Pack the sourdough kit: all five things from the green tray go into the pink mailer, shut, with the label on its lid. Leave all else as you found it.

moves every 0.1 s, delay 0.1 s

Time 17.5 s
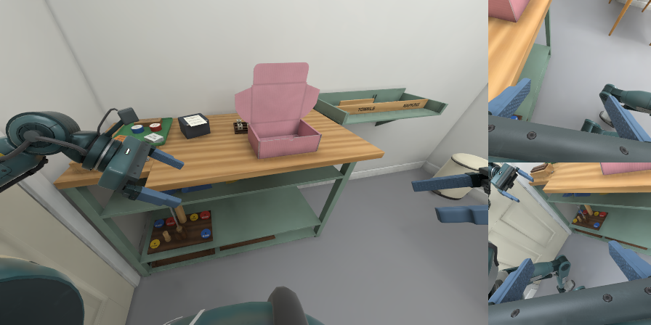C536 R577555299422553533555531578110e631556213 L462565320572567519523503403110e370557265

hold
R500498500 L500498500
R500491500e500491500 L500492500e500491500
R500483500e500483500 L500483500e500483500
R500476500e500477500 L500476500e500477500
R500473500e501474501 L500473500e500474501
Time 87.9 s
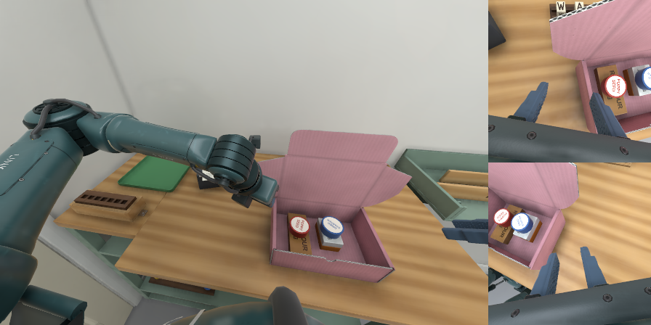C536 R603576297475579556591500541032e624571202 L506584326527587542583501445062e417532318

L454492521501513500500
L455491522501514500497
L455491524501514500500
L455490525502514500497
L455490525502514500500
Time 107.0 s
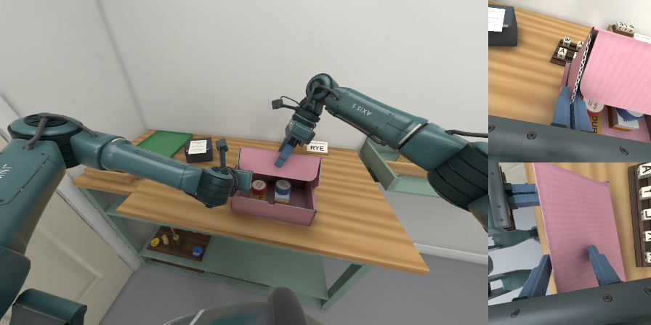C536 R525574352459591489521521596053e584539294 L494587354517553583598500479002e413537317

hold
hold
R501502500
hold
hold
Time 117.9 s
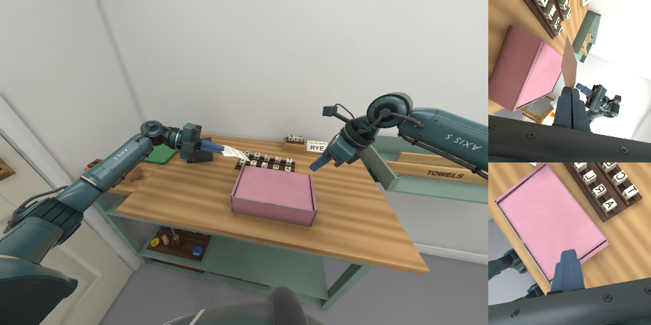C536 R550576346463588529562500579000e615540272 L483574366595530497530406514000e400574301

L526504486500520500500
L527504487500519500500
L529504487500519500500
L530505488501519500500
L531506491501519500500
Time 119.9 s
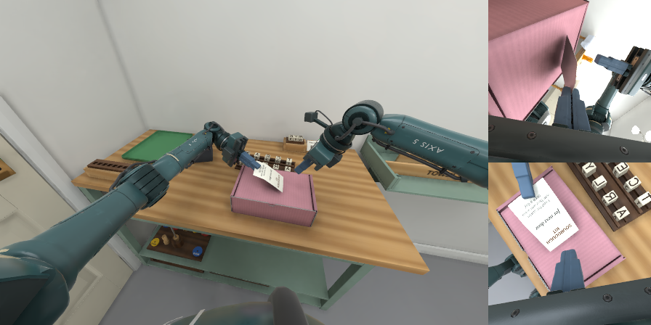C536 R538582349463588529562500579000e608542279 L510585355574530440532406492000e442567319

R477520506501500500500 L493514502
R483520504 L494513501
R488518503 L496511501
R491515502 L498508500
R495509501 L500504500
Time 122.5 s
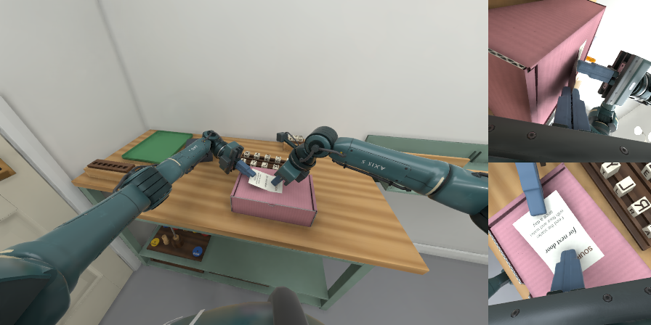C536 R525597353463588529562499579000e600549285 L507594356574531440533406492000e443568319

L501498500
L502496500
hold
L499499500
L491498502
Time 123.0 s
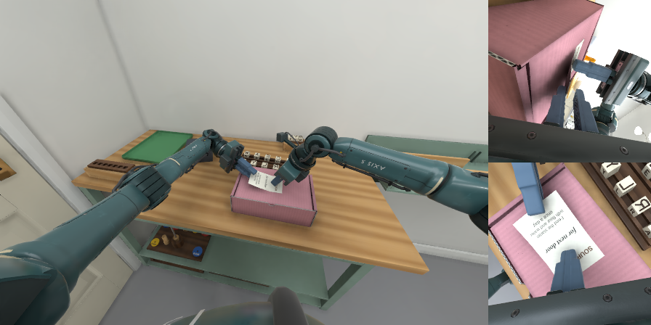C536 R525597353463588529562500579000e599549286 L508592356574531440533406492013e442568319

L482496505
L476492507
L473488506499498500500
L472480504499493500500
L471472503500489500537
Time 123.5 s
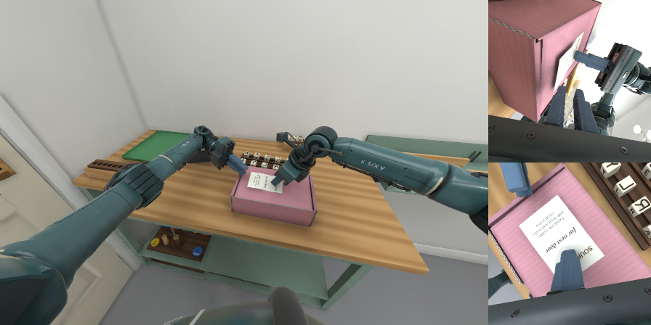C536 R524597353463588529562500579000e599549286 L499589358574530441533406493013e437567319

L470468503500487500500
L470469503500487500500
L475477503499490500500
L483485503499493499500
L492492502
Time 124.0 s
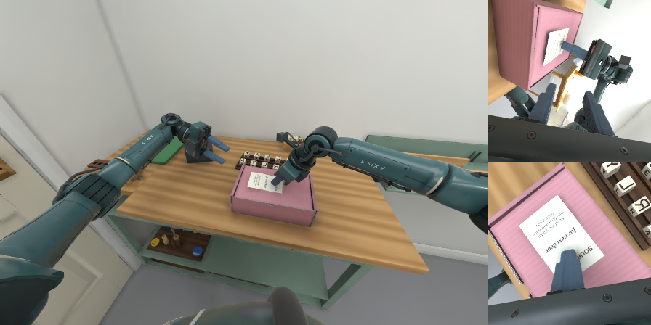C536 R525597353463588529562500579000e599549286 L485575360585531457534406499040e414568312

L497498501500499500500
hold
hold
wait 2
L501501501
hold
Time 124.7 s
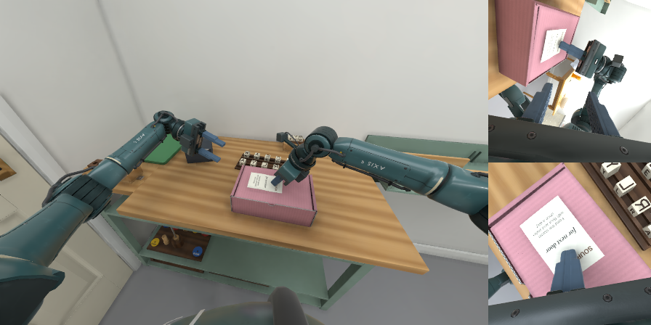C536 R525597353463588529562500579000e599549286 L481572360587531460534406501050e411568311

hold
hold
R498497500
R495489501
R484487504
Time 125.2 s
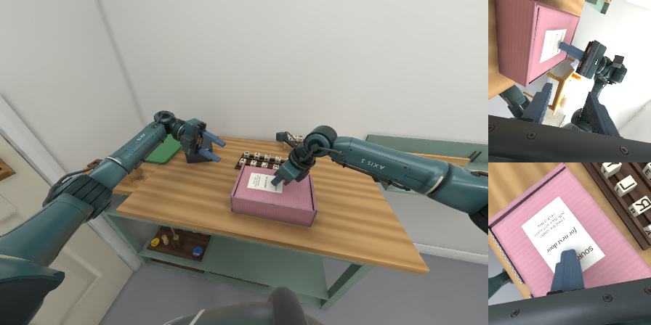C536 R524596353463589528562500579000e599549285 L482572360587531460534406501050e412568311

R475493505 L500500499
R477502504
R486508503
R495512501
R499512500
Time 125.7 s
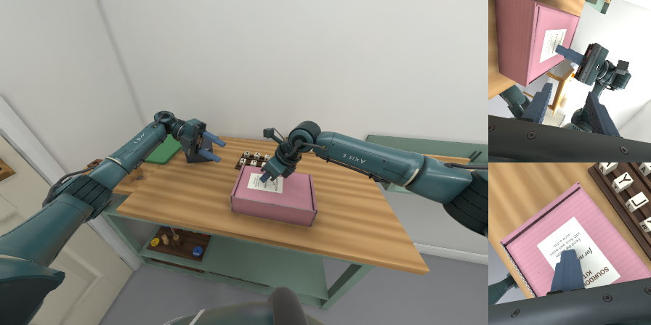C536 R515595355463589528562500579000e592548290 L482572360587531460534406501050e411568311

R500508500
R500504500
R499496500 L500501501
R496488501
R485486504
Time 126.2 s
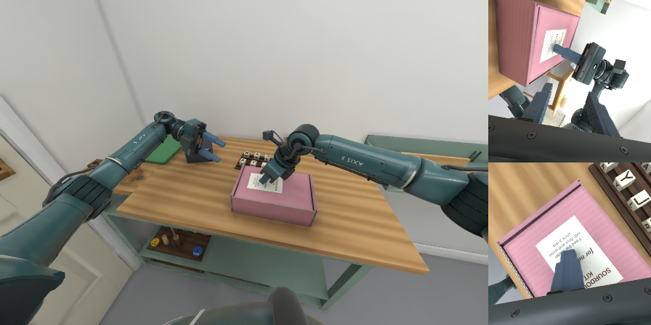C536 R514596355463589528562500579000e592549290 L482573360587530460534406501050e411568311

R476493506
R478503505
R487509503
R495512501
R499513500
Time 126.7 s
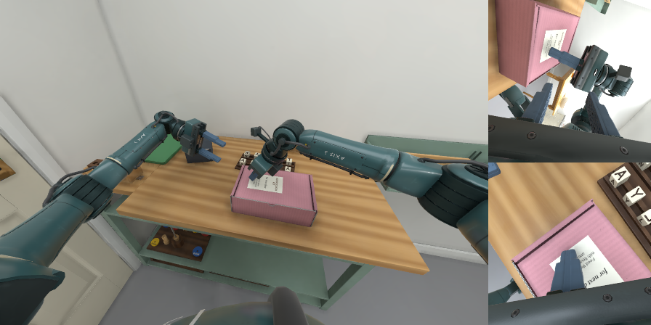C536 R506595357463589528562500579000e584548294 L482572360587531460534406501050e411568311

hold
R501504500
R501494499
R503482499500501500540
R508467497500501501540
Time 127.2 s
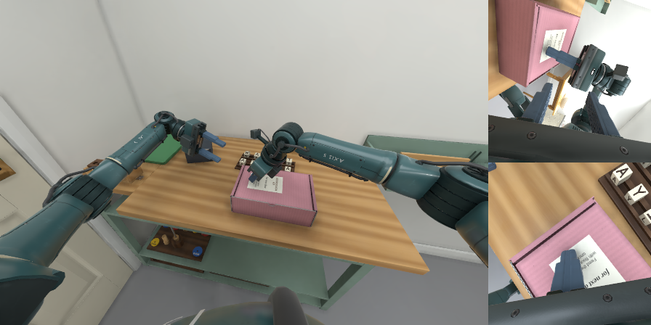C536 R506595357463588529562500579000e584549293 L482573360587530460534406501050e412568311

R515461492500500500540
R527466487500499500538
R538474483
R545480481
R545482480
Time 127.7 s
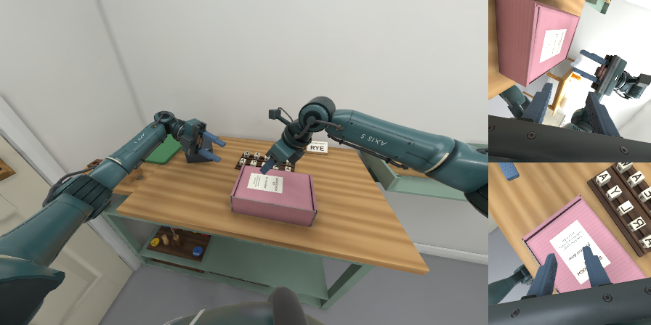C536 R519578351463588529562500579043e595542289 L482572360587530460534406501050e411568311

R543484481
R539486483
R530489487
R520493491e514493485
R510496495e506494493
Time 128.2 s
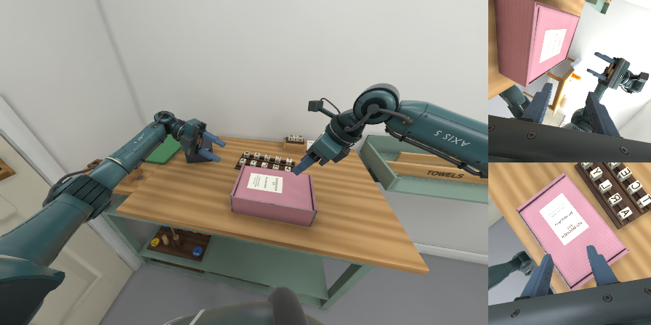C536 R539571342462588529562501579050e611539276 L482572360587531460534406501050e411568311

hold
hold
hold
hold
hold
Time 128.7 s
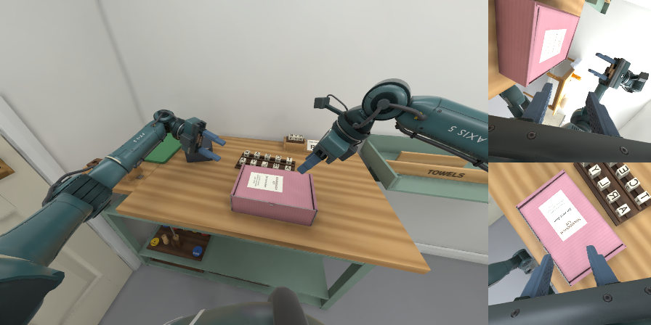C536 R541569341463588529562501579050e613537274 L482571360587531460534406501050e411568311

hold
hold
hold
hold
hold
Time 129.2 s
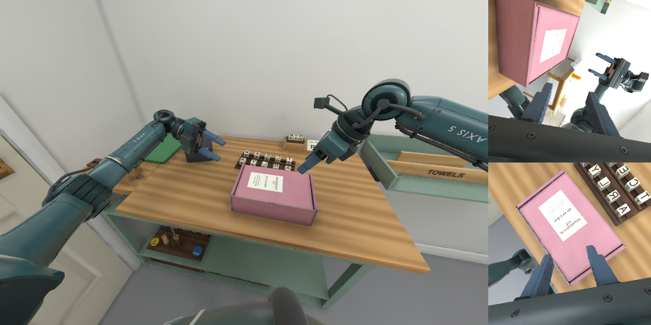C536 R541569341463588529562501579050e613537274 L482571360587531460534406501050e411568311

done
